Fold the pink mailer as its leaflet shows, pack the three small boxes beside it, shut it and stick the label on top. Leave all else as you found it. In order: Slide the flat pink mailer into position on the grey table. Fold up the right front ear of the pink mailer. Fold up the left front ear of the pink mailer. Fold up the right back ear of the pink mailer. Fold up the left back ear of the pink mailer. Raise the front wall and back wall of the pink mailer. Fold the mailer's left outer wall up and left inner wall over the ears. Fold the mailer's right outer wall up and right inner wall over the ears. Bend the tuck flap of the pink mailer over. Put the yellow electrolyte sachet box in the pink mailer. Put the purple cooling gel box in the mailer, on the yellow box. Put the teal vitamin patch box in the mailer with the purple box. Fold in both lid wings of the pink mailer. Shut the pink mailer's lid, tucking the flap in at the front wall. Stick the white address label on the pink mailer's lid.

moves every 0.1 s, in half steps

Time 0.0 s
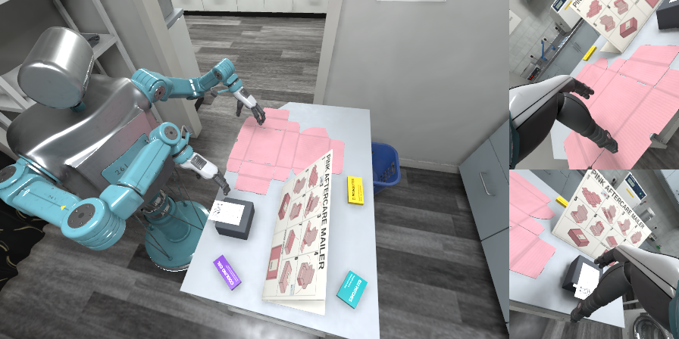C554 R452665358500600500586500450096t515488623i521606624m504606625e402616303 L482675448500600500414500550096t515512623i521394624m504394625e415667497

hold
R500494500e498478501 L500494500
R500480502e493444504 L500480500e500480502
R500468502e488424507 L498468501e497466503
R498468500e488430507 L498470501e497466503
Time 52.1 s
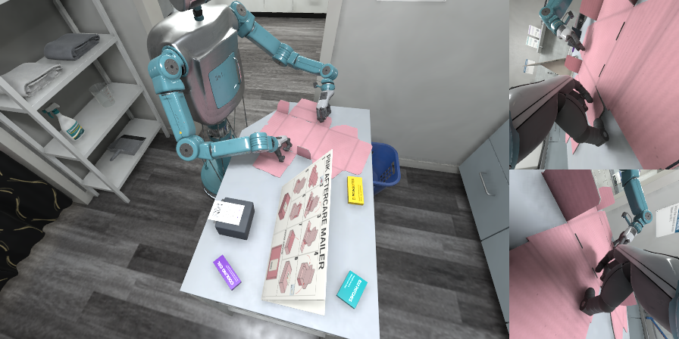C554 R522707420541591489548489587023t515520606i517574608m506544575e424673408 L575708472528590468557511582024t516480606i517426608m506456574e528665555

L493496493i500499500
L492486494497502503500t501500500
Rt502499502 L492478494496504504500t501499500
L492474494491504505500
L493474493490504507500t501498499
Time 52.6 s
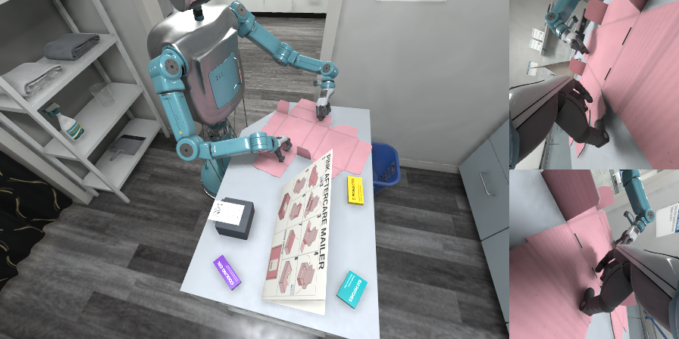C554 R522707420541591489548490587024t516520606i517574608m506544575e424673408 L573704471526590465558515580026t516482607i517425608m506456574e528665556

L492474491490506507500
L492476489491506505500t502497498
L495480491491504505500
Rt503499501 L497484497494504506500t502497499
L507496507499502501500t502497499
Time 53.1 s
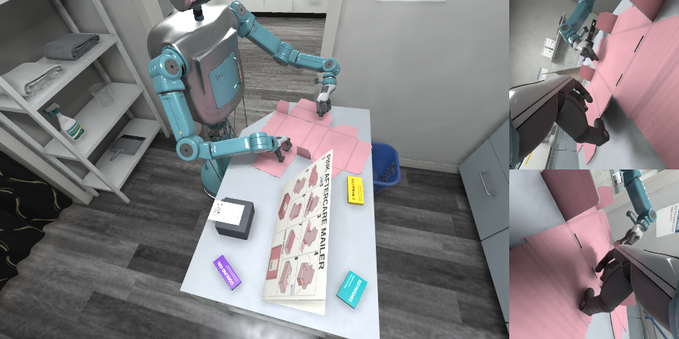C554 R522707419541591489548490587024t516519606i517574608m506544575e424673408 L572698470520588457560523577024t517480606i517425608m506456574e529664555

L515508516504498499500
L517524517507494496500t499500500
L510536510509494495500
L501538501507496496500t499502501
L496532493506498497500
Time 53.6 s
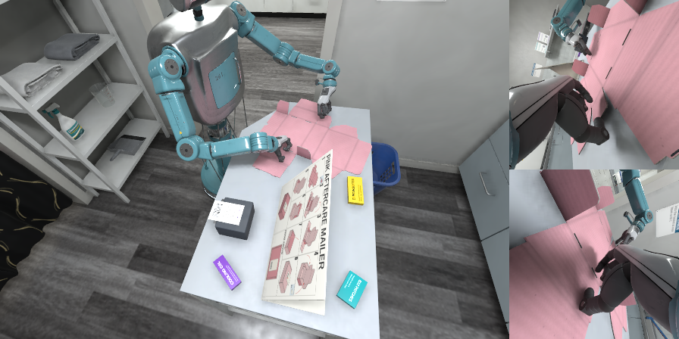C554 R522707419541591489548490587024t516520606i517574608m506544575e424673408 L575704473524590463558517580023t517479606i517425608m506456574e529665556

L490520481506498497500
L484506471506498497500
L481490466506496494500
L482478467510494493500
L484470471510494493500t499500500
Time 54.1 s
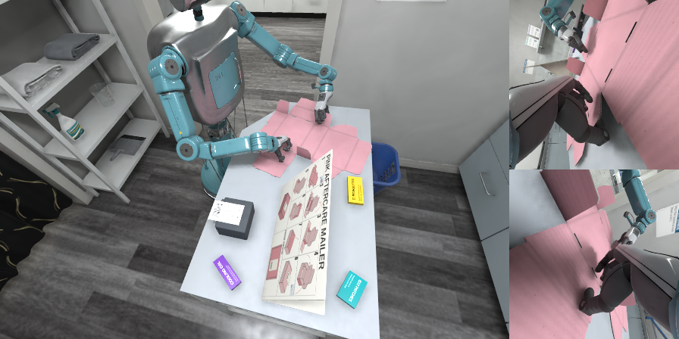C554 R522707419541591489548490587024t516519606i517574608m506544575e424673408 L571705467528591468556511582024t517481606i517425608m506456574e528665553

Rt502500501 L485466473509496495500
L484470471501502499500
L481474471494508503500
L479476473484514504500
Rt503499501 L479482473479520504500
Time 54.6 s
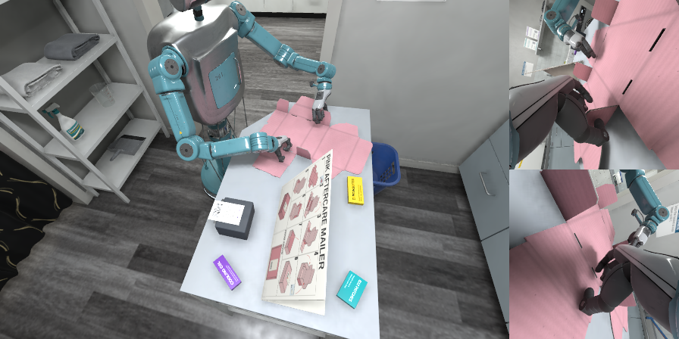C554 R522707419541591489548490587024t517520606i517574608m506544575e424673408 L566697459529590466559511580025t516481607i517425608m506456574e529664549

L476492473476526507500
L475498471476528509500
L476506473476528509500t500498499
L479514476477526508500
L483520480480524508500t500498499
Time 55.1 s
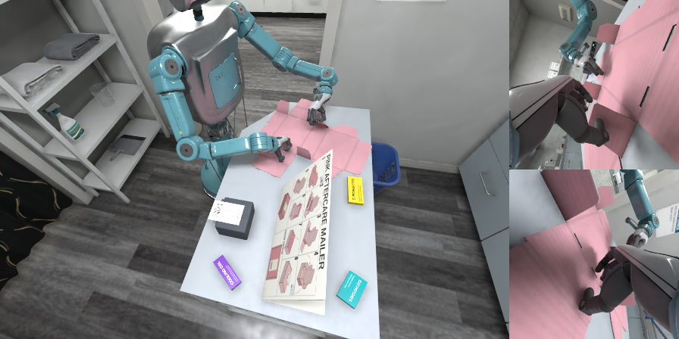C554 R522707419541591489548490587024t517519606i517574608m506544575e424673408 L559696451511581442575531559025t516481606i517425608m506456574e527665542

Rt504499501 L488522484484520507500
L490524487490512504500
L492524489
L496516493499500501500
R499504501 L501504499501498501500t501500500
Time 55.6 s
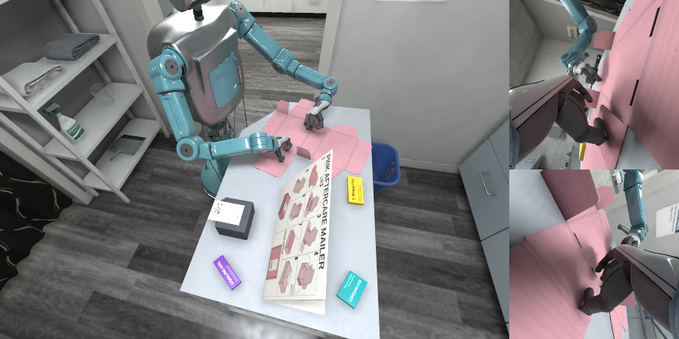C554 R522707419541591488548490587024t517519606i517574608m506544575e424673408 L556702448502576435579539548023t516480606i517425608m506456574e526663535

R499484501 L511476509510488499500
R499458501 L521448522518476496500
R500438500t499500500 L525440532521470496500t500501501
R500436500t497501500 L528446537521470496500
R500438500t496501499 L535458542524472496500
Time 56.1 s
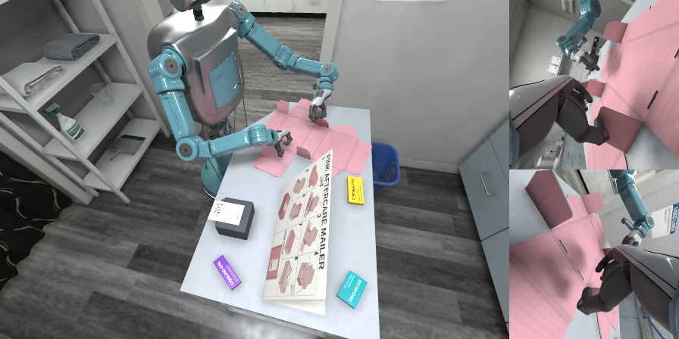C554 R522696420541591489548489587025t519519607i517574608m506544575e425671405 L562691454516585449568528568024t517480606i517425608m506456574e529664546

R501442499 L536468543523474498500
R500464500 L523484530513482499500
L508496511
hold
hold
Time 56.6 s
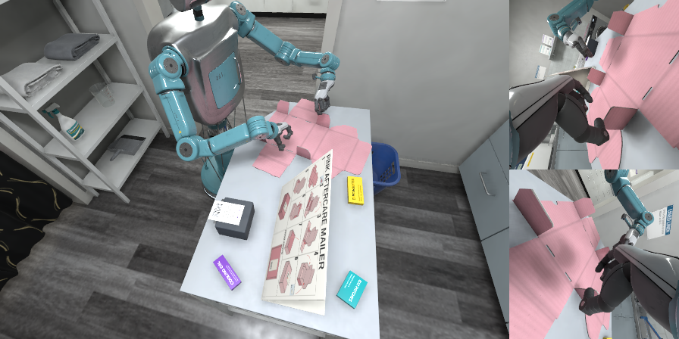C554 R522688420541591489548489587024t516520606i517574608m506544575e427668403 L568687461523589461558519579024t517480606i517425608m506456574e531662552

hold
hold
Lt500502504i499497506m500500504
Lt501510512i500487514m499499520
L500500500t502521517i502476517m498478542
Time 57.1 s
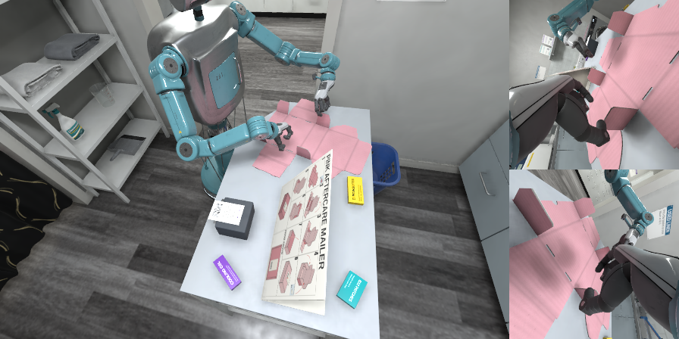C554 R522688420541591489548489587024t516520606i517574608m506544575e427668403 L568687461523589461558520579033t517485614i516417618m505457586e531662552

Lt498528513i503474510m498445546
Lt499523505i505483503m499445531
Lt498513500i504493499m500460510
Lt499505499m500480500
hold
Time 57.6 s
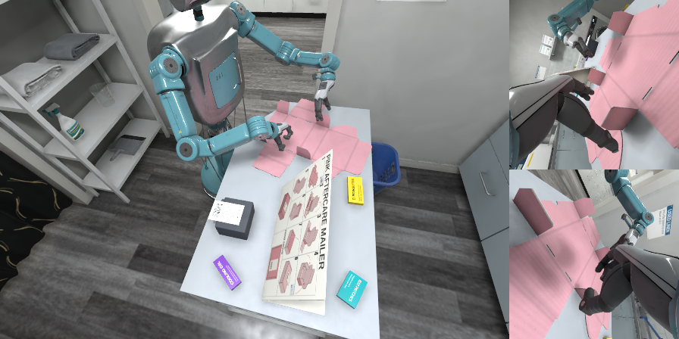C554 R522688420541591489548489587024t516520606i517574608m506544575e427668403 L568686461523589461558520579096t516512623i521395624m504397626e531662552

hold
hold
Rt500498504i499504506m500500504
Rt502491513i500513514m499502520
Rt501480517i502525516m498522541
Rt498472513i503526510m498555545
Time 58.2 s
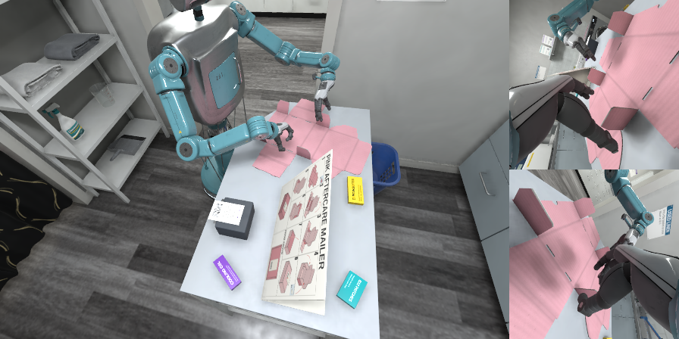C554 R522688420541591489548489587051t518507621i517594624m505551605e427668403 L568687461523589461558520579096t515512623i521394624m504394625e531662552

Rt500478505i505517503m499554531
Rt498487500m500542511
Rt499494499i502502500m500520501
Rm500509499
hold
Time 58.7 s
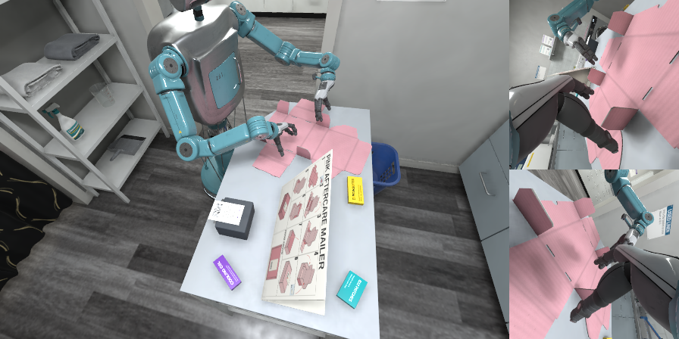C554 R522688420541591489548489587096t515488623i521604625m504605626e427668403 L568687461523589461558520579096t515512623i521394624m504394625e531662552

R504496499500502503500t500507502i500497501m500498500 L493498504503500500500t500498501i500503501m500502500
R527482491504502518500t500513502i500492501m500492500 L460490528506498497500t500492501i500508501m500508500
R553470483508504534500t500516501i500489500m500488500 L425484552509496495500t500489501i500512501m500512500
R564474480508504543500m500489500 L410484568510494493500t500487501i500510500m500512500
R560486481508504543500t500508499i501496498m500488500 L405488569511494495500t500490501m500512500
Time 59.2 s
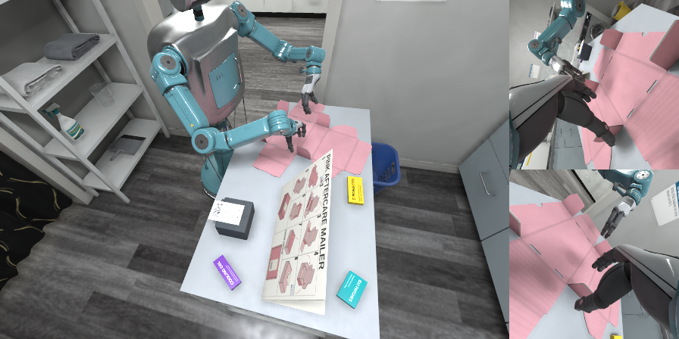C554 R532683416516598493551497586074t515504625i521592626m504594625e444659403 L552683472529590468556511582079t515501624i521408626m504407625e528665564

R536494488505504526500t500510500i501494499m500488500 L401492567510496496500i500506499m500512500
R511498495t500507500i500489500m500488500 L401496567510496496500i500510500m500512500
Rt500506500i500494500m500495500 L401500567511496495500t499499498i500511500m500505500
Ri500495500m500496500 L410504562511496495500t499494499i500504500m500504500
Rm500499500 L444504540t500492500i500503500
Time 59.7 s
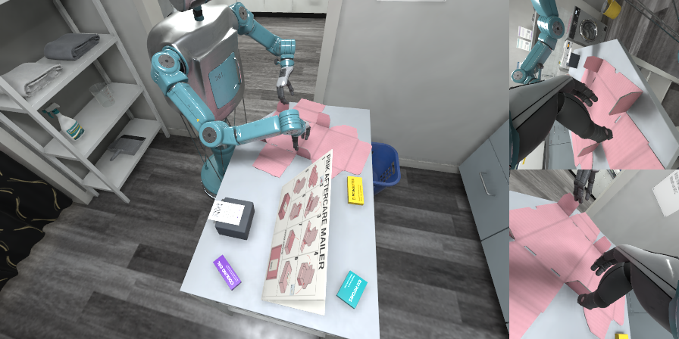C554 R534683415509599495553500585055t515512624i521583625m504582625e453653404 L527683490535591477553501585060t515493625i521418626m504418625e521666583

Rt500510499i500493500m500496499 L481502515503498500500t500502500m500501500
Rt500501500i500499500m500499500 Lt501494500i500508499m500504499
Rt500508499i500494499m500497499 Lt500500499i500501500m500501500
Rt500496500i500501500m500501500
R500502500t500501500i500498500m500498500 L500504500499500499500t500497499i500499500m500501500
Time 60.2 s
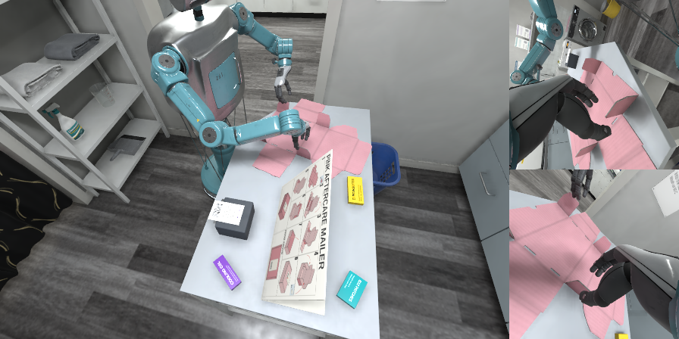C554 R534683415509599495553500585046t515517624i521579625m504579625e453653404 L527683491535591478552500585054t515490624i521421626m504421625e520666585

R500520500t500503501i500496501m500496501 L499520499495500491500t500495500i500505500m500505500
R500536500t500504500i500495500 L497538500490500484500t500494500
R499542501499498501500t500504500i500495500m500495500 L496544501489500480500t500494500i500505500m500505500
R499540501t500504500i500494500m500495500 L496540504489500480500i500505500m500505500
R501524501500500500500m500494500 L496524501t500496500i500506500m500505500
